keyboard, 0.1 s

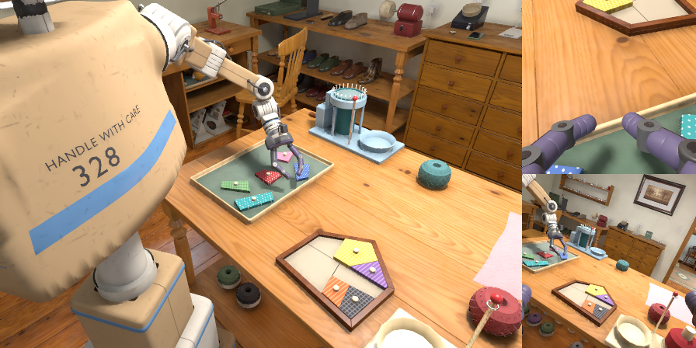R -36 388 147, 42 7 90, 88 -28 -39, 126, tips 0 -74 146, 0 74 147. L 79 658 910, 35 62 -70, -90 0 -45, 21, tips 0 19 146, 0 -18 147. Base. Camera 724, -2 59 81, 100 3 0

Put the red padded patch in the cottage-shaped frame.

L> a17 f1 w15 q2
